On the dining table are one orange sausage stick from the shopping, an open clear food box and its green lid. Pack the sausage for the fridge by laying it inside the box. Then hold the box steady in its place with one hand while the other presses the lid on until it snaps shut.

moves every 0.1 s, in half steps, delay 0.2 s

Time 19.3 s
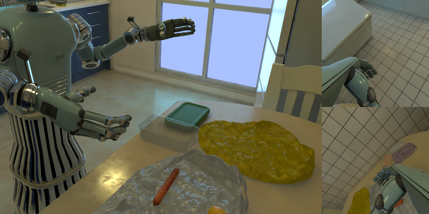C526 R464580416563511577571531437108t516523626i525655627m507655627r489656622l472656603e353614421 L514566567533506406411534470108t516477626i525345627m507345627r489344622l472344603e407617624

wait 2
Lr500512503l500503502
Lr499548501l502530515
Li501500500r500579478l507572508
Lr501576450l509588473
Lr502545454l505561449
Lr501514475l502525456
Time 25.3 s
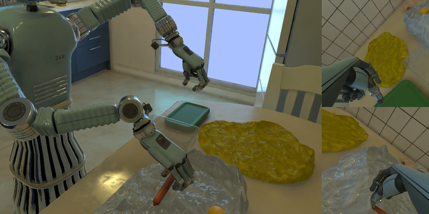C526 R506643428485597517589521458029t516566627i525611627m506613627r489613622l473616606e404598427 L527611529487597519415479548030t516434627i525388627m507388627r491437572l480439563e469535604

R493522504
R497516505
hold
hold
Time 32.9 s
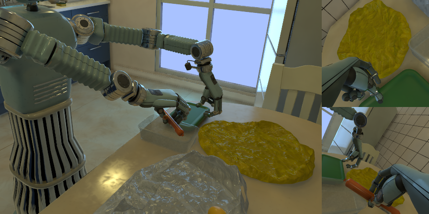C526 R506617472511598517590483540016t516572627i525604628m507604628r489604623l472599606e407540425 L542638532453584527427446542030t516434627i525388627m507388627r491437572l480439563e485582591

R497536584502468494500
R497554565502474494500
R497576536501484496500
R498582514e519570507
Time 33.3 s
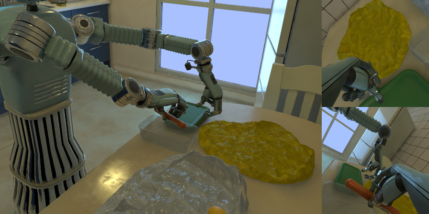C526 R505625491511597520576479561016t516572627i525604628m507604628r489604623l472599606e417544432 L542638532453584527427446542030t516434627i525388627m507388627r491437572l480439563e485581591

R499570504
R499552502
R498538499
R499528498
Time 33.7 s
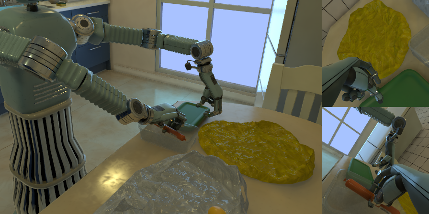C526 R505641494511597521573478565016t516572627i525604628m507604628r489604623l472599606e422558435 L542638532453584527427446542030t516434627i525388627m507388627r491437572l480439563e485582591

R499524498
R498520499
hold
R500502500t500505498i500496499m500497499
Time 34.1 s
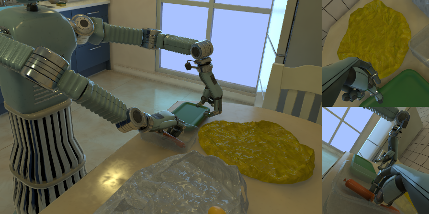C526 R505648494511597521573478565016t516572627i525604628m507604628r489604623l472599606e422564435 L542638532453584527427446542030t516434627i525388627m507388627r491437572l480439563e485581591

Rt500501500i500499500m500499500r500499500
Rt500498500i500502500m500502500r500502500l500502500
Rt500496500i500505500m500504500r500505500l500505500
Rt500496501i500507500m500507500r500507500l500511500
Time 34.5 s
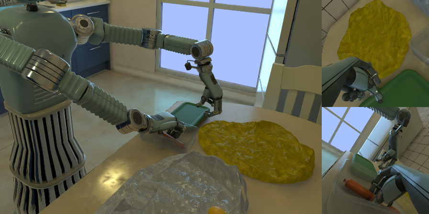C526 R505649494511597521573478565018t516570628i525604628m507604628r489604623l472599606e422566435 L542638532453584527427446542030t516434627i525388627m507388627r491437572l480439563e485581591

Rt501499498m500505499r500505500l500512500
Rt501504496i500502499m500502499l500509500
Rt501502497
Rt500502499
